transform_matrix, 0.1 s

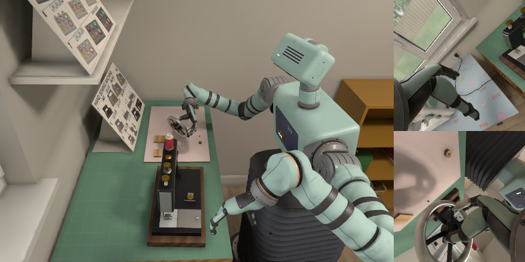R 439 -338 127, 76 58 -31, -65 70 -29, 70, tips 13 0 104, 21 84 105, 6 83 105. L 414 362 343, 0 0 -100, -100 0 0, 81, tips 13 10 103, 18 -89 104, 3 -90 105. Base. Camera 604 809 966, -16 -79 -59, -98 18 3
right matrix: -0.049 -0.653 0.756 0.439 -0.425 0.698 0.576 -0.338 -0.904 -0.293 -0.312 0.127; gripper: 0.070; thumb: 0.013 0.000 0.104; index: 0.021 0.084 0.105; middle: 0.006 0.083 0.105
left matrix: 0.001 -1.000 -0.004 0.414 -1.000 -0.001 0.000 0.362 0.000 0.004 -1.000 0.343; gripper: 0.081; thumb: 0.013 0.010 0.103; index: 0.018 -0.089 0.104; middle: 0.003 -0.090 0.105
base: 0.000 0.000 0.000

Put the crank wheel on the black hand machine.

right matrix: 0.101 -0.691 0.716 0.444 -0.439 0.615 0.655 -0.327 -0.893 -0.381 -0.241 0.136; gripper: 0.055; thumb: 0.011 0.034 0.100; index: 0.019 0.066 0.107; middle: 0.005 0.065 0.104
left matrix: 0.001 -1.000 -0.004 0.413 -1.000 -0.001 -0.001 0.362 0.001 0.004 -1.000 0.343
